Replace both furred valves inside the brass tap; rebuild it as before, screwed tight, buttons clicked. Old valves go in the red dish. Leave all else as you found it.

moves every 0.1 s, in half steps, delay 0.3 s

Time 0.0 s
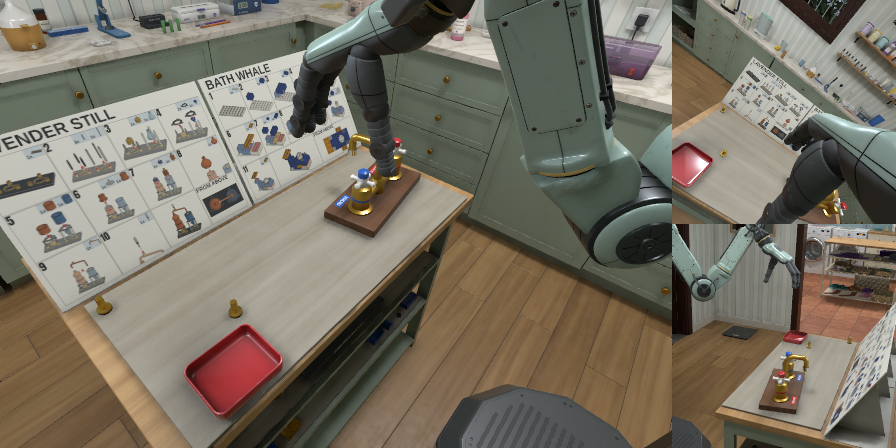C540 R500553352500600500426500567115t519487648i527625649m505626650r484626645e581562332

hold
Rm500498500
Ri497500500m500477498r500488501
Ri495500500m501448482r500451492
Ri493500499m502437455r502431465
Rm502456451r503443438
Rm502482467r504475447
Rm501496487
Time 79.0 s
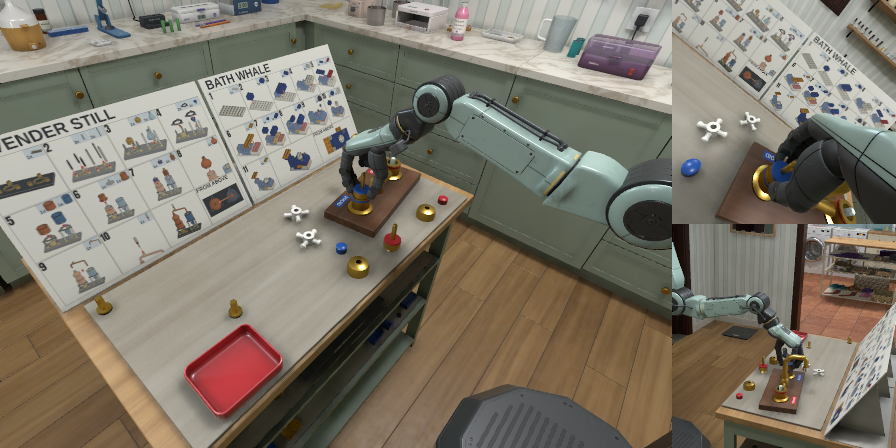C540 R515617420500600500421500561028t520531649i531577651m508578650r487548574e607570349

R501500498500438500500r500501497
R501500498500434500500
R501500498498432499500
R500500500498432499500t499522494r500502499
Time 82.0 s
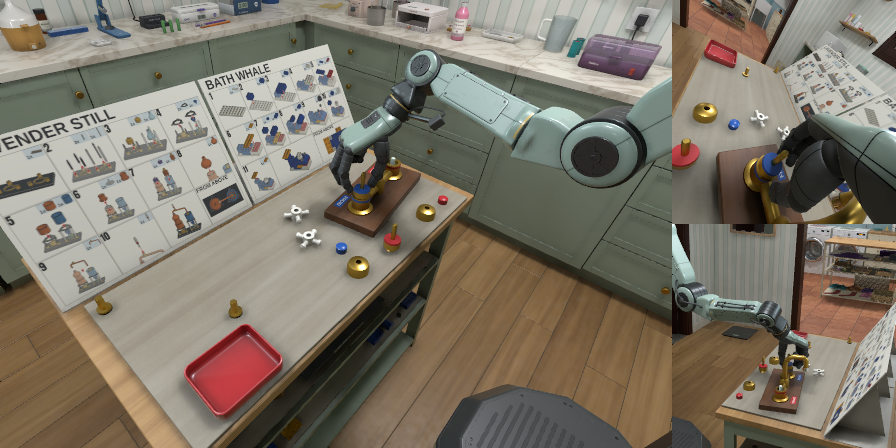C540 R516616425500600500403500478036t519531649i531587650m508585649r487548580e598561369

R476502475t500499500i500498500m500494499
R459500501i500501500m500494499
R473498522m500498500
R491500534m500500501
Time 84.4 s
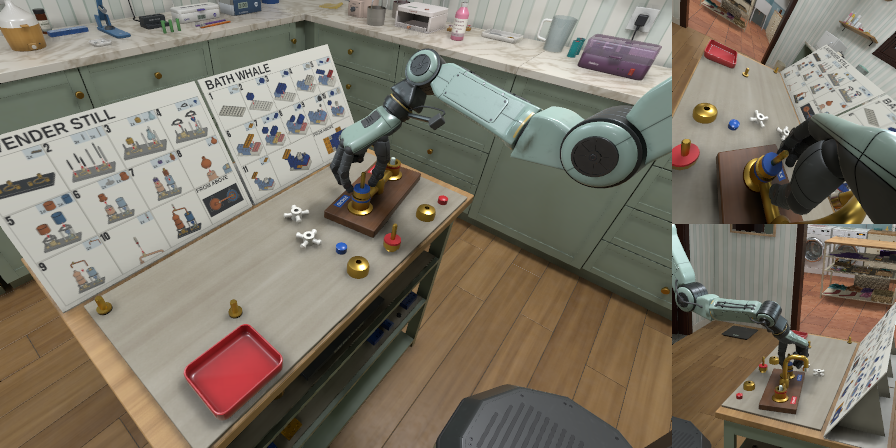C540 R516616425500600500403500478037t518529648i531586650m508585650r487548580e598561369

R476502475i499498500
R459500501m500495498
R473500522i500501500m500498499
R491500534t499501500m500499500
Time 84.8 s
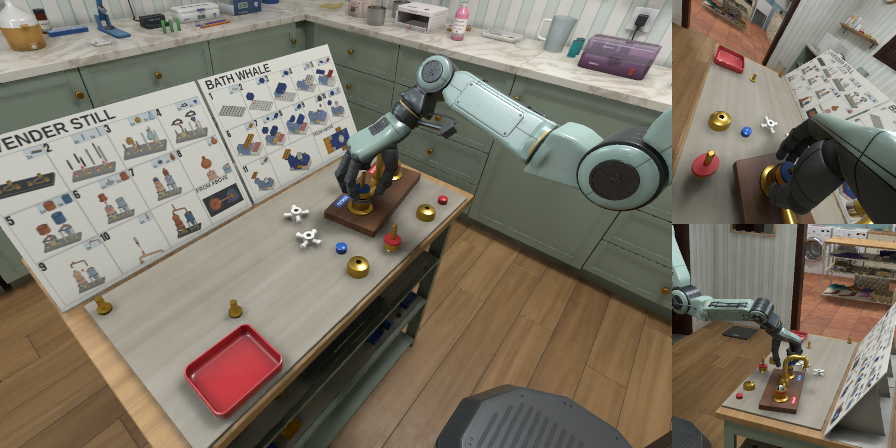C540 R518616416500600501403500478039t519528648i531584650m508589651r487548580e602565362

R488498537t495504500m500501501
R489496534t495507499
R517498531t495509499
R538500516t498508499
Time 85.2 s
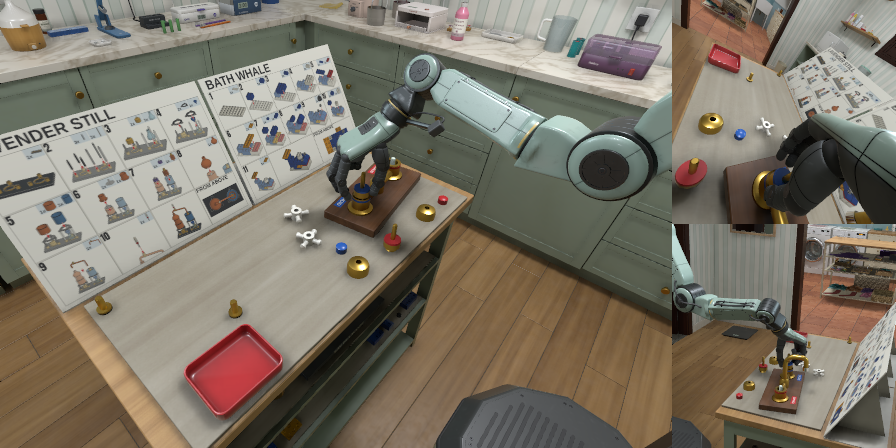C540 R513616419501600500403501478042t523522649i530584650m508584649r487548580e598562366

R531500485t500501500
R517500458t502498500
R516502448
R506500455i500494499m500499499
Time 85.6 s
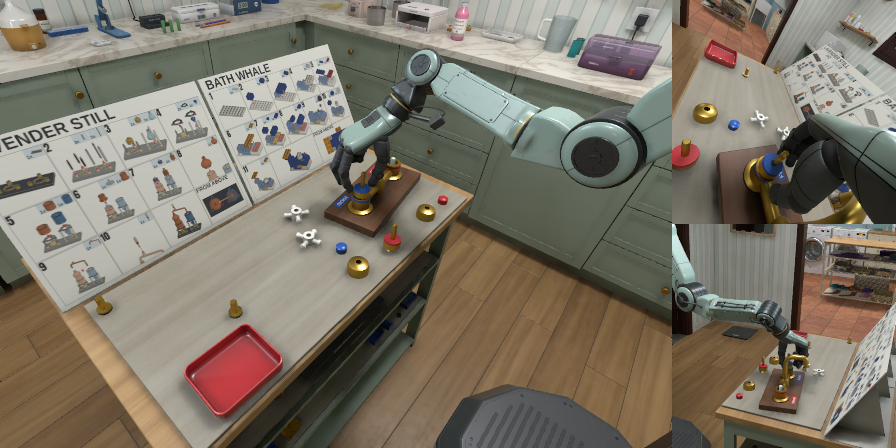C540 R516616425500600500403500478037t518529648i530586650m508585650r487548580e598561369

R476502475m500494498
R459500501i501500500m500494498
R473498522i500501501m500499500
R491500534
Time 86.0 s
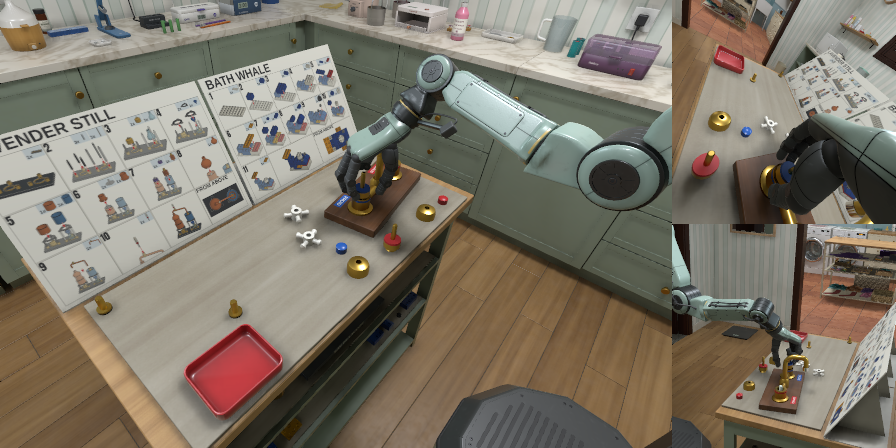C540 R518616416500600501403500478040t519528648i530584650m508589651r487548580e602565362

R488498537t495505500
R489496536t495507499
R517498532t495509499
R538500516t498508499
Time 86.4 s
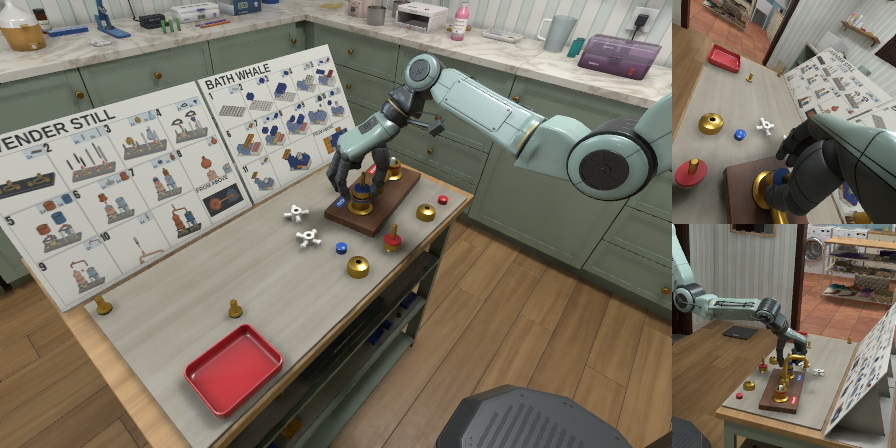C540 R513616419501600500403501478043t523522649i531585650m508584650r487548580e598562366

R531500483t501501500
R517500458t502498500i500498499
R516502448
R511500457i500494498
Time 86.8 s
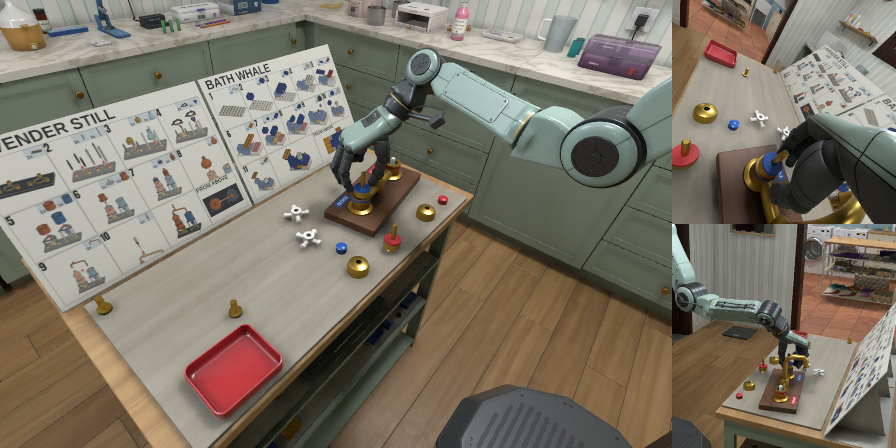C540 R516616425500600500403500478037t518530648i531586651m508584650r487548580e598561370

R495502483i500498499
R482500509i500500501m501494498
R482500524i500501501m500495499
R491500521
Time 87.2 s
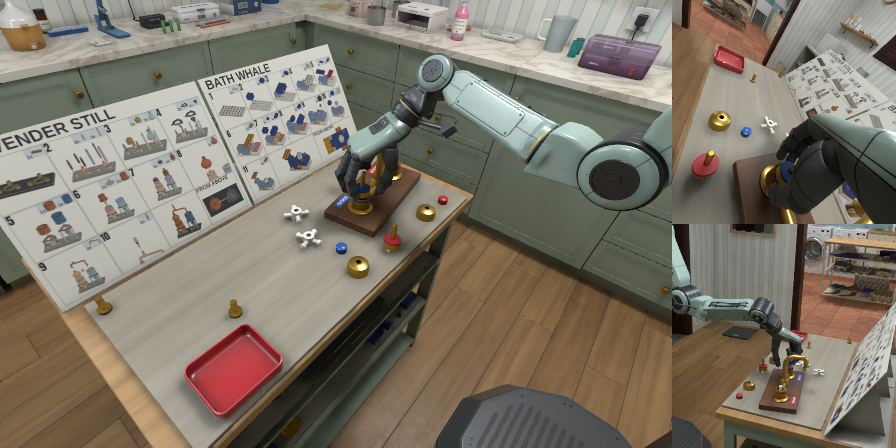C540 R518616416500600501403500478040t519528648i531584650m508590651r487548580e602565362

Rm500500501
R501498502m500502500
hold
Rm500501500
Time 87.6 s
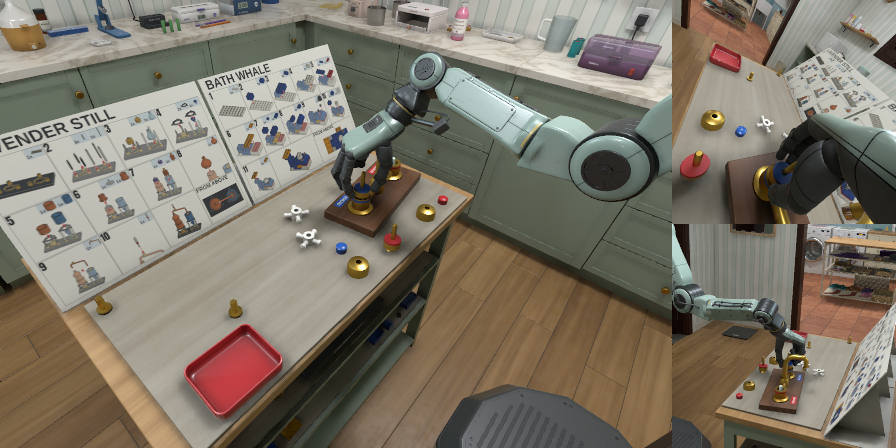C540 R516616420500600500403500478037t519528648i531584650m508583649r487548580e599563366

R499500496
R503500487
R498500480
R484500480
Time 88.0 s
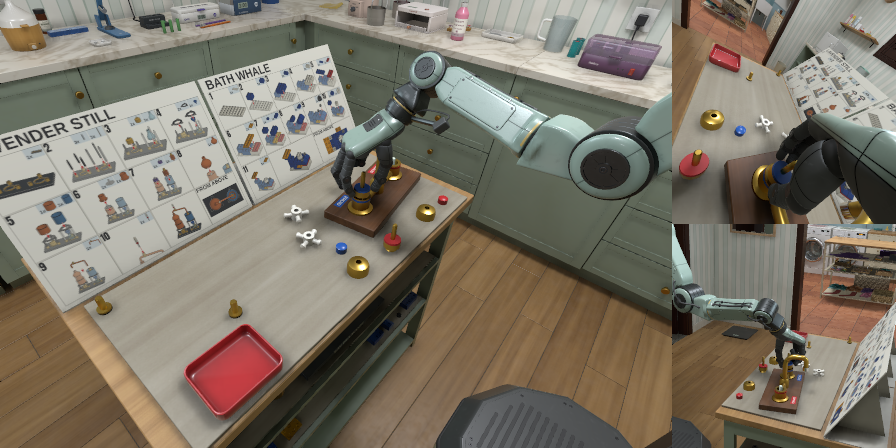C540 R516616420500600500403500478038t519528648i531584650m508585650r487548580e599563366

R478500489
R487500514
R494500531t500506500
R488500537t498507499
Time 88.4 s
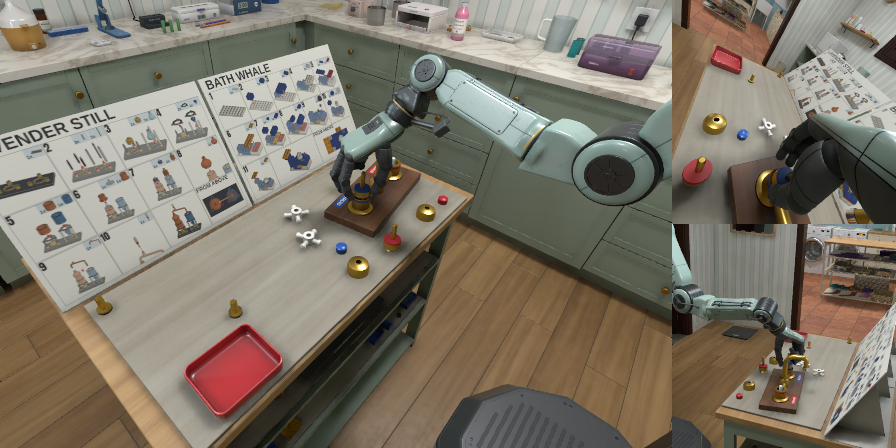C540 R514616416500600500403500478040t519526649i531584650m508585650r487548580e599564364

R489498536t496509499
R516498533t496511499
R536498517t498510499
R531500485t500501500
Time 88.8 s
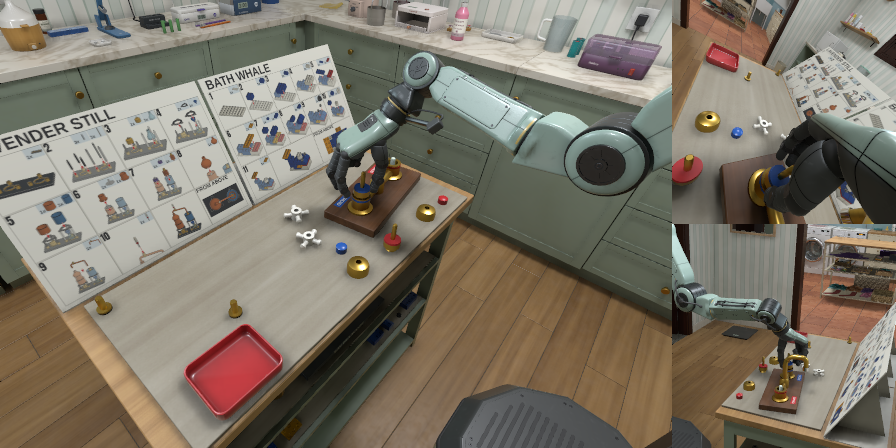C540 R513616421500600500403500478045t522521649i531584650m508585650r487548580e597561368

R517500458t501497500
R516502448
R506500457i500494499
R476502475i500498499m500495499
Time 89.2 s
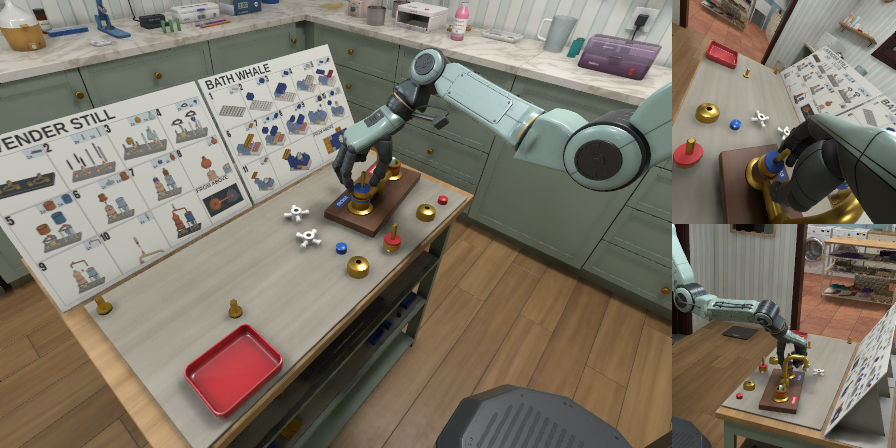C540 R517616424499600500402499478037t518532648i531589651m508585650r487548580e599562368

R459500501t500499500m500494499
R473500522i500501500m500498499
R491500534m500501500
R488498537t495505499m500501500
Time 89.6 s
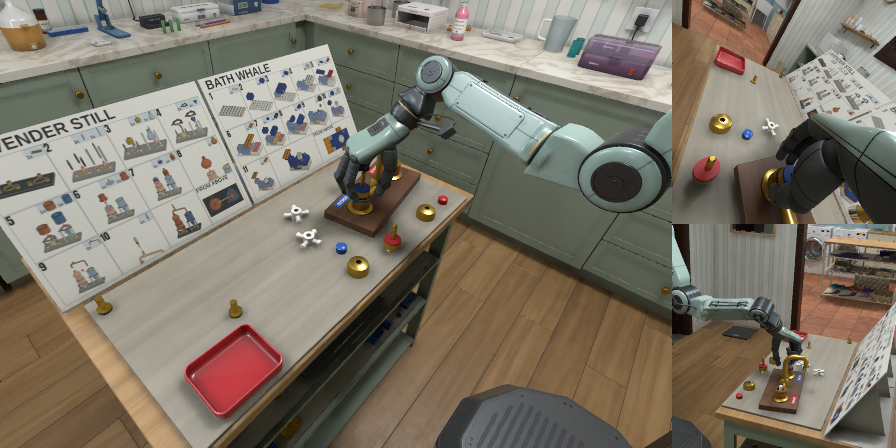C540 R516616415500600500403500478037t519528648i531583650m508586650r487548580e601565362

R489496536t495507499
R516498533t495509499
R536500517t498508499
R531500485t501501500
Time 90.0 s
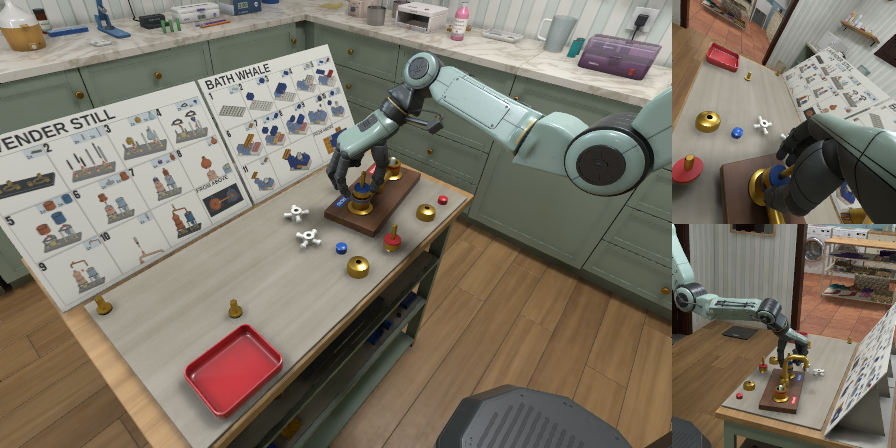C540 R513616421501600500403500478045t522521649i531584650m508585650r487548580e597561368

R517498458t502499500
R516500448t502498500
R506500455i500494499
R476502475i500498500
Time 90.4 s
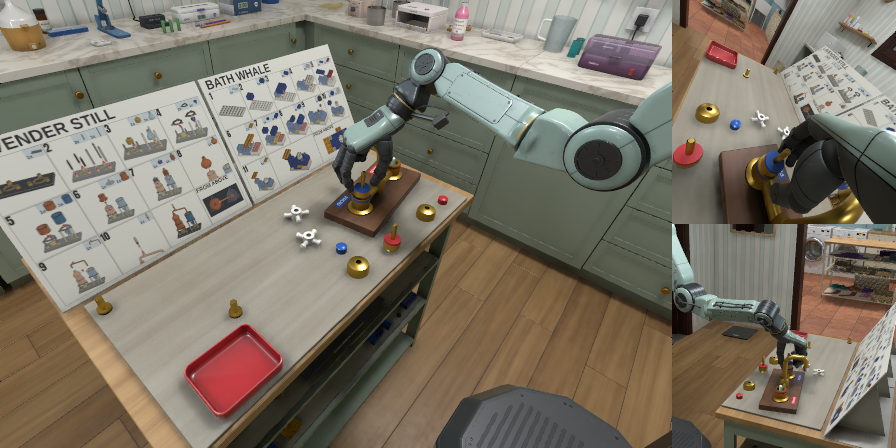C540 R517616424499600500402500478038t518530648i531589650m508585650r487548580e599562368

R459500501m500495499
R473500522i500501501m500499500
R491500534i500501500
R488498537t495505500
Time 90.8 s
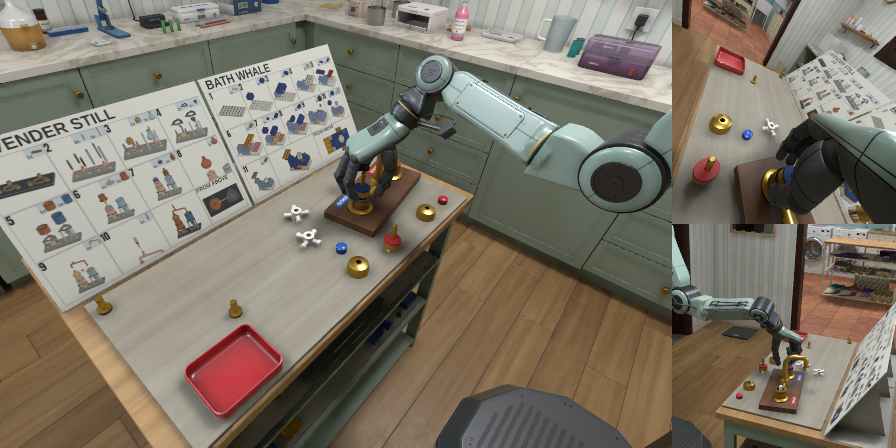C540 R516616415500600500403500478038t519528648i531584650m508586650r487548580e601565362

R489498536t494507500
R516498533t495509499
R536498517t497508499
R531498485t500501500
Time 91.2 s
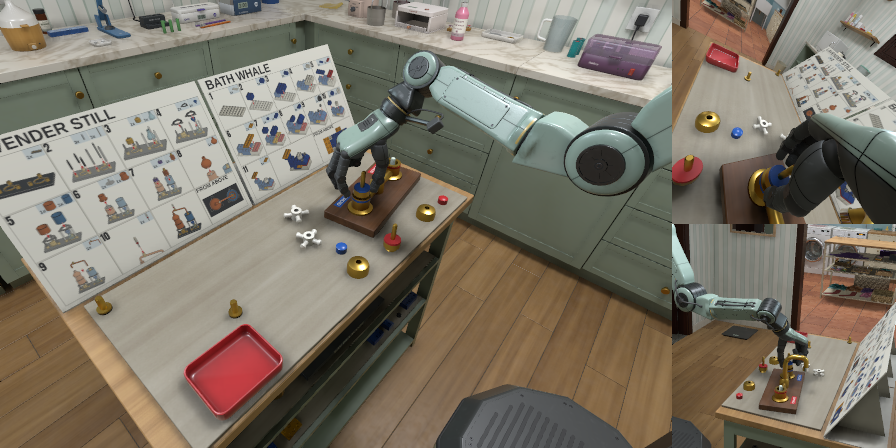C540 R513616421500600500403500478045t522521649i531585650m508584650r487548580e597561368

R517500458t502499500
R516502448t502498500i500494499
R506502455
R476502475i500498500
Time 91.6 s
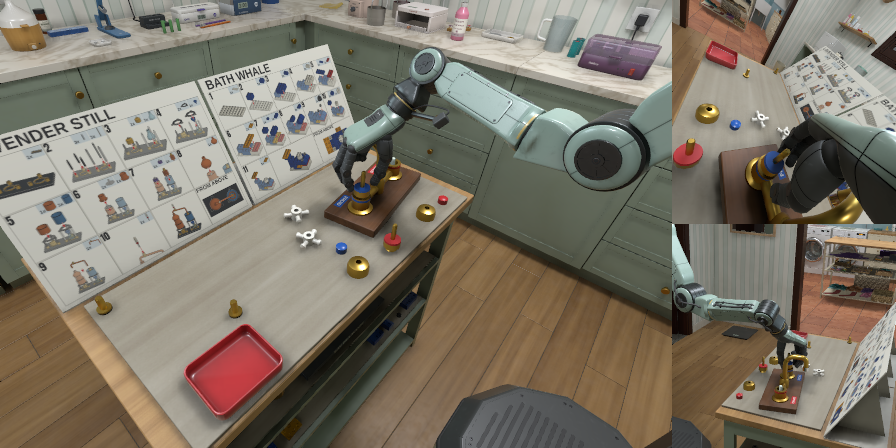C540 R517615424500600500402500478038t517530649i531589650m508584650r487548580e599562368

R459500501i500500501m500495498
R473498522i500501500m500499499
R491500534
R488498537m500501501
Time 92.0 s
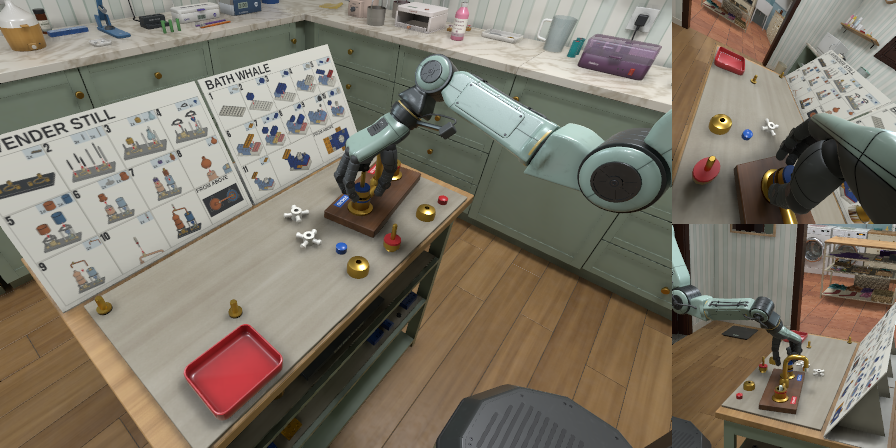C540 R516616415500600500403500478038t519528649i531584650m508586650r487548580e601565362

R489496536t495507499
R516498533t495509499
R538500516t498508499
R531500483t501501500
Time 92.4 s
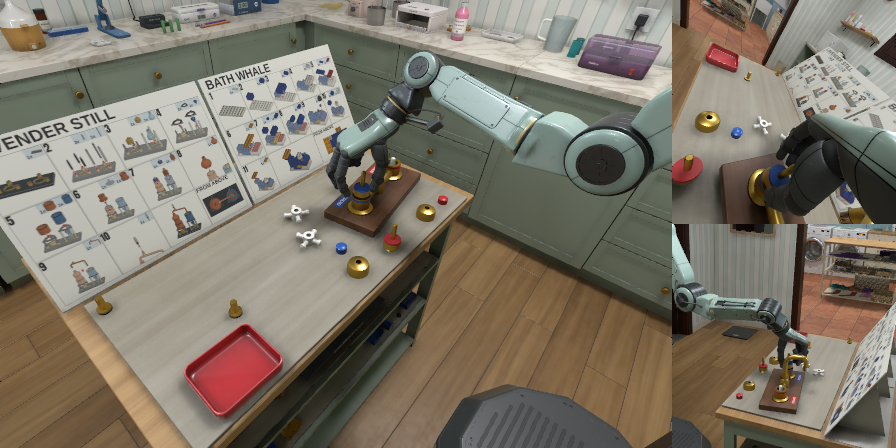C540 R513616421500600500403500478044t522521649i531585650m508585649r487548580e597561368

R517498456t502498500
R516500448i500494500
R509500460i500495500
R492504488i500498500m500496499
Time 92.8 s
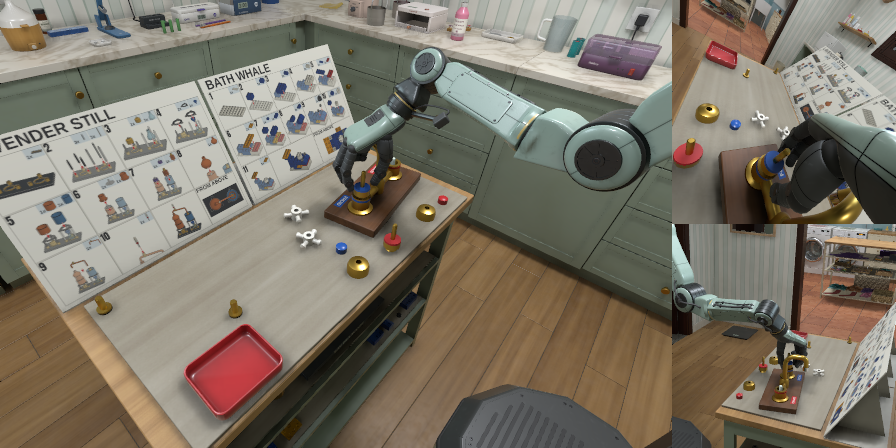C540 R517615424499600500402499478038t518530648i531590650m508585650r487548580e599562368

R480502512i500501500m500495499
R482500524i500501500
R491500521
Rm500501500
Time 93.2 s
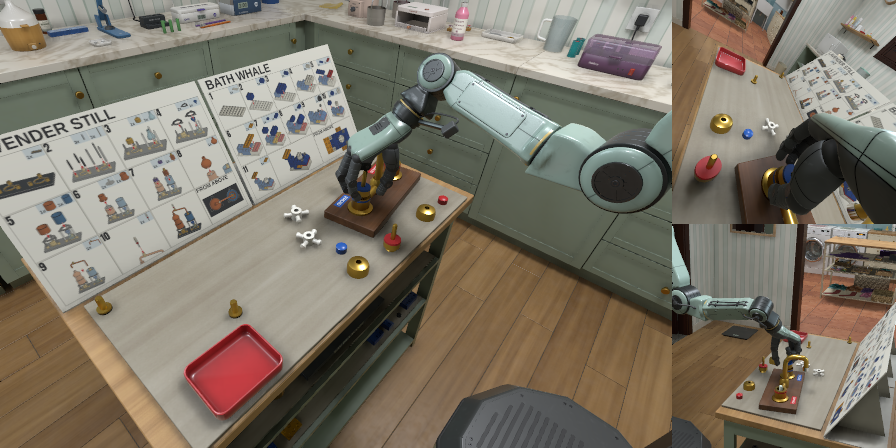C540 R518615416500600501403500478039t519528648i531583650m508587650r487548580e602565362

R501498502
hold
hold
R498504501t500502500i500497500m500497500
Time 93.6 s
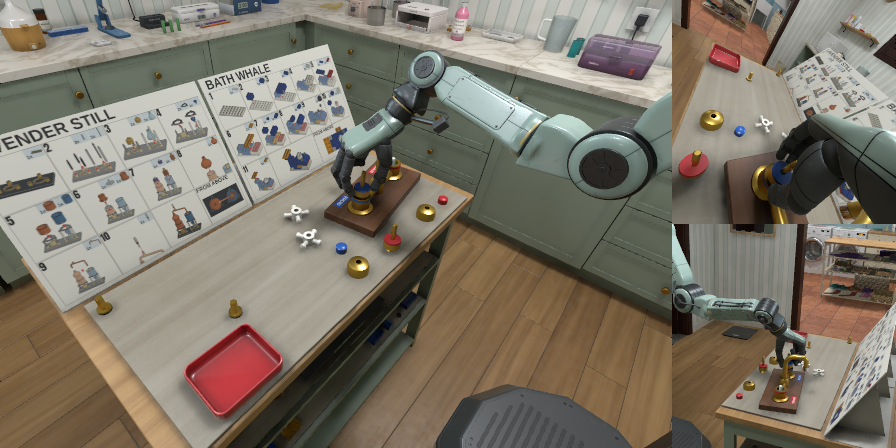C540 R515615420500600500403500478038t519528648i531584650m508584650r487548580e599563366

R500506500t500504500i500495500m500495500
Ri500495500m500495500
Rt500500501i500495500m500495500
Rt500498500i500499500m500498500
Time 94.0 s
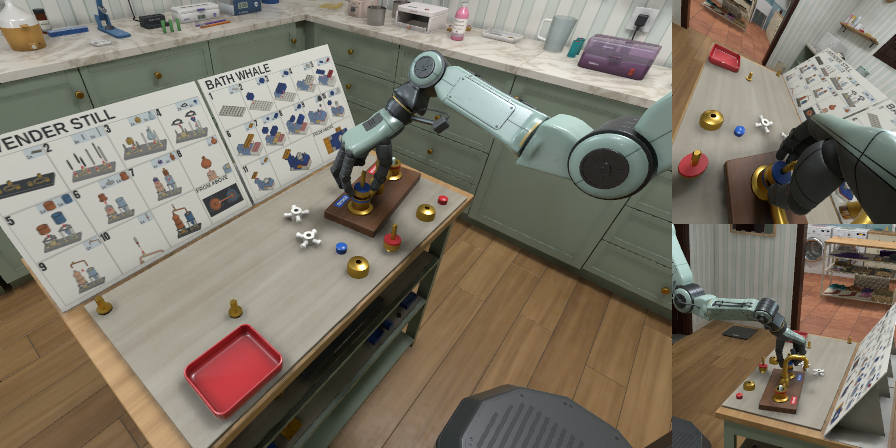C540 R515616420500600500403500478037t519528648i531584650m508584650r487548580e599563366

Rt501507499i499497499m500498499r500500499
Rt501516496i499494498m500495497r500500496
R500500500t502520495i499491497m500492496
Rt501518495r500500496
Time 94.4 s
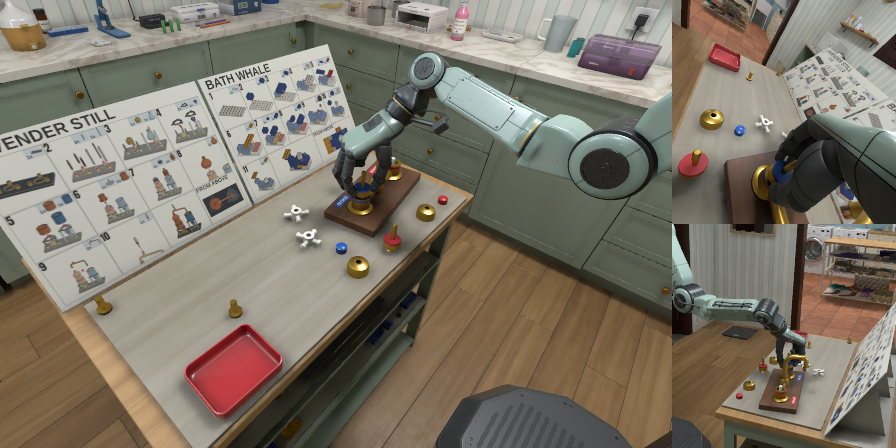C540 R515616420500600500403500478032t519529649i531579650m508579650r487548580e599563366

R500500500500498500500i499490497m500491497r500500497
R500498500500488500500r500500497
R500498500500476500500r500500497
R500498500500466500500r500501497
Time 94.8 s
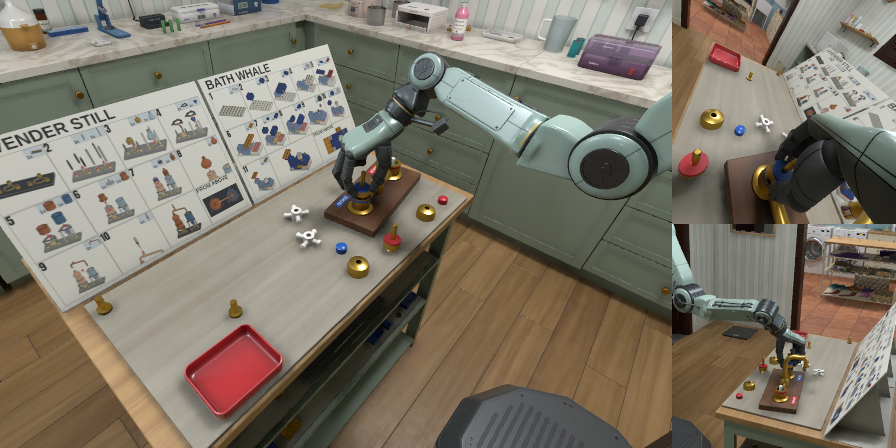C540 R515616420500600500403500478028t520532648i531579650m508579649r487548576e599563366

R500498500500462500500r500501497
R500494500500474500500
R500488500r500501498
R500482500
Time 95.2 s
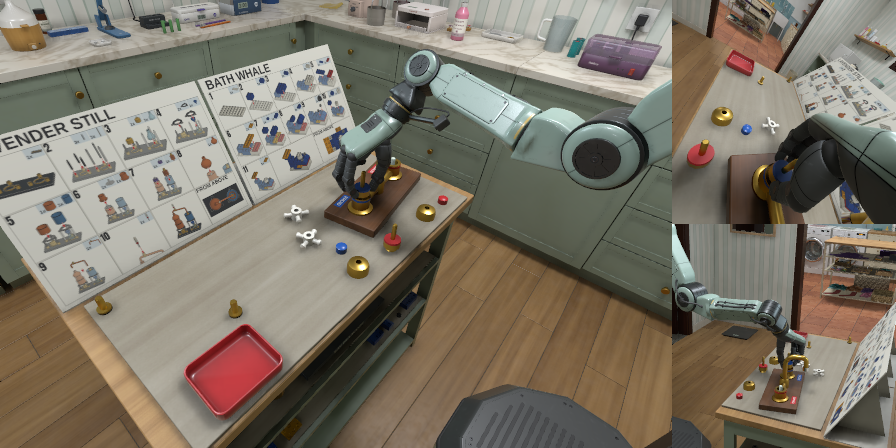C540 R515616420500600500408500462028t519532648i531578649m508579649r487549572e596560370

R500478500
R500476500t502518496r500502499
R500476500
R500484500
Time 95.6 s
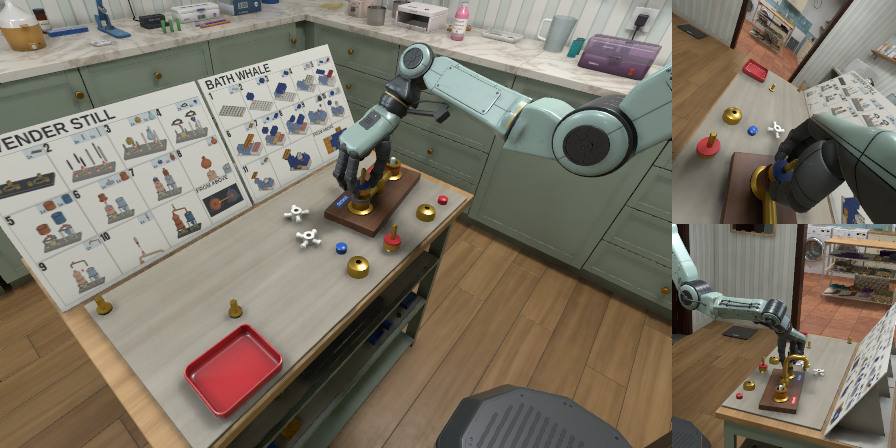C540 R515614420500600500413500451028t519532648i531578649m508579649r487550569e594558373

hold
hold
hold
R496484501500504500500
